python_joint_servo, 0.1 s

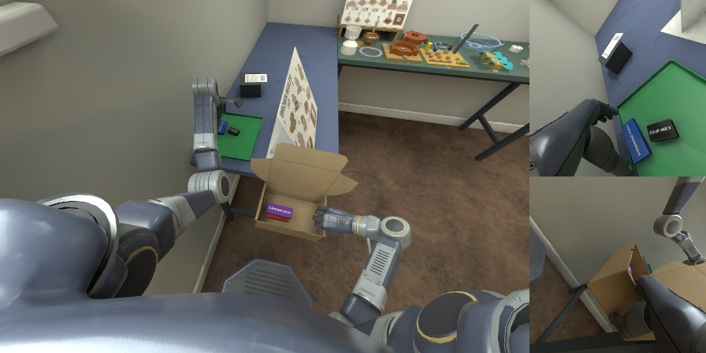R joints 41 -7 -15 99 54 -99 -124, 356 -147 704, 40 27 -88, -13 96 24, 2, tips 18 39 122, 23 57 126, 4 56 127, -14 56 122, -27 61 109. L joints 1 51 16 61 -16 -72 -16, 677 332 845, -1 22 -98, -100 -8 0, 94, tips 15 8 124, 21 -102 126, 4 -101 125, -13 -102 122, -27 -99 105. Torso joints 510. Base. Head 12 57. Camera 102 14 1357, 53 11 -84, 20 -98 0
right.servo_j([0.719, -0.127, -0.256, 1.732, 0.943, -1.736, -2.164])
right.gripper.move(0.002)
right.move_thumb(0.018, 0.039, 0.122)
right.move_index(0.023, 0.057, 0.126)
right.move_middle(0.004, 0.056, 0.127)
right.move_ring(-0.014, 0.056, 0.122)
right.move_little(-0.027, 0.061, 0.109)
left.servo_j([0.026, 0.895, 0.283, 1.067, -0.282, -1.252, -0.280])
left.gripper.move(0.094)
left.move_thumb(0.015, 0.008, 0.124)
left.move_index(0.021, -0.102, 0.126)
left.move_middle(0.004, -0.101, 0.125)
left.move_ring(-0.013, -0.102, 0.122)
left.move_little(-0.027, -0.099, 0.105)
torso.move(0.510)
base.move(0.000, 0.000, 0.000)
head.move(0.202, 1.000)

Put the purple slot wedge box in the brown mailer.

right.servo_j([0.722, -0.126, -0.253, 1.728, 0.953, -1.740, -2.166])
right.gripper.move(0.000)
right.move_thumb(0.021, 0.071, 0.104)
right.move_index(0.020, 0.040, 0.119)
right.move_middle(0.005, 0.045, 0.121)
right.move_ring(-0.012, 0.048, 0.119)
left.servo_j([0.016, 0.858, 0.263, 1.048, -0.322, -1.194, -0.245])
left.gripper.move(0.093)
left.move_thumb(0.015, 0.006, 0.125)
left.move_index(0.021, -0.103, 0.126)
left.move_middle(0.004, -0.102, 0.125)
left.move_little(-0.028, -0.100, 0.105)
head.move(0.203, 1.000)
